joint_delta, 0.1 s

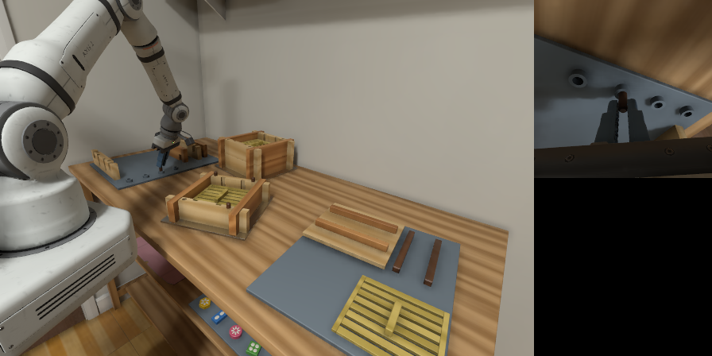R joints -12 46 100 39 38 -117, 590 201 51, -4 39 -92, -99 -11 0, 11. Torso joints 546. Base. Camera -182 -508 413, 87 31 -39, 35 -94 2

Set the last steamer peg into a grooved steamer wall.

R510447527477524518489 B500500500
